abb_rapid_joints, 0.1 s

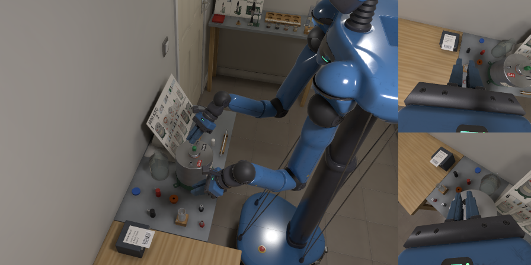R joints -31 13 106 12 -76 165, 540 110 312, 47 52 -71, 74 -67 0, 12. L joints 39 -3 136 26 -94 153, 452 390 362, 71 1 -71, 2 -100 0, 15. Torso joints 831. Base. Camera 316 1017 1355, 14 -67 -73, -97 -23 2
T_ROB_R: MoveAbsJ [-30.6,12.8,106.3,12.2,-76.2,164.8], vmax, fine, tool0;
T_ROB_R: g_MoveTo 12.2;
T_ROB_L: MoveAbsJ [38.6,-3.4,136.3,25.6,-94.1,153.2], vmax, fine, tool0;
T_ROB_L: g_MoveTo 14.5;
Set_torso [831.3];
Set_base [0.0,0.0,0.0];

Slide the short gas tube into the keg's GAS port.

T_ROB_R: MoveAbsJ [-33.8,13.1,100.7,11.7,-70.5,165.1], vmax, fine, tool0;
T_ROB_R: g_MoveTo 0.0;
Set_base [0.1,-0.1,0.0];
